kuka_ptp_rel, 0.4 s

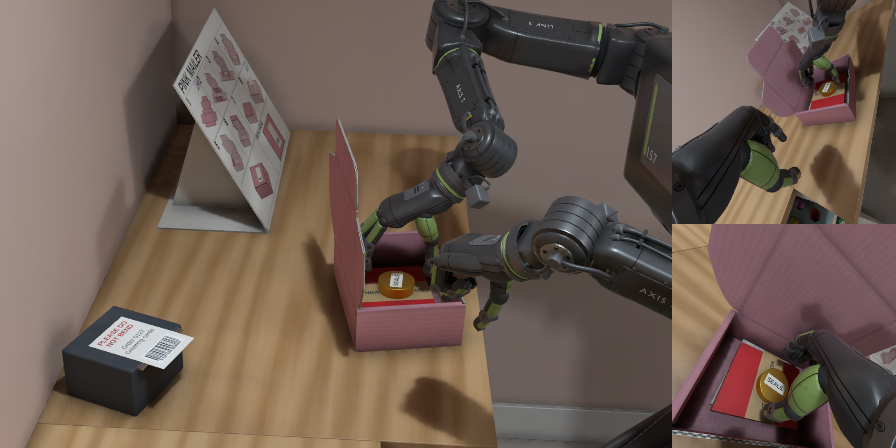R joints 99 18 -109 110 52 -83 110, 484 -23 78, 7 -1 -100, 98 -17 7, 76, tips 15 1 124, 21 92 125, 4 93 125, -12 93 122, -27 93 108. L joints 67 73 -57 111 107 -57 -25, 458 242 175, 12 -18 -98, -54 82 -22, 26, tips 15 -18 125, 15 -75 125, 6 -43 74, -10 -40 66, -21 -39 59. Torso joints 353. Base. Camera 783 1279 872, -14 -87 -48, -99 14 3

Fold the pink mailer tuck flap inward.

R: PTP_REL {A1 6.24, A2 4.41, A3 3.56, A4 4.70, A5 6.47, A6 -2.22, A7 -3.04}
R: GRIP(75.8)
L: PTP_REL {A1 0.06, A2 -0.02, A3 0.00, A4 0.10, A5 -0.08, A6 -0.03, A7 0.15}
L: GRIP(26.4)
